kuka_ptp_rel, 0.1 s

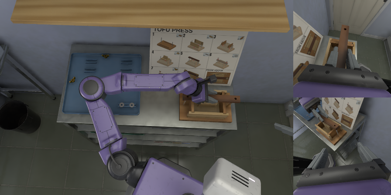R joints 137 74 55 105 121 74 -73, 507 -238 208, 22 73 -64, 96 -29 0, 94. L joints 106 55 81 120 90 47 -16, 491 37 143, 30 -69 -66, -92 -40 0, 29. Torso joints 668. Base. Camera 64 145 1048, 31 16 -94, 44 -90 -1

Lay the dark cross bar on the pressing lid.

R: PTP_REL {A1 -0.06, A2 -0.11, A3 0.00, A4 -0.09, A5 0.07, A6 -0.04, A7 -0.02}
L: PTP_REL {A1 -0.29, A2 0.21, A3 -0.28, A4 0.21, A5 -0.24, A6 -0.41, A7 0.05}
L: GRIP(19.0)
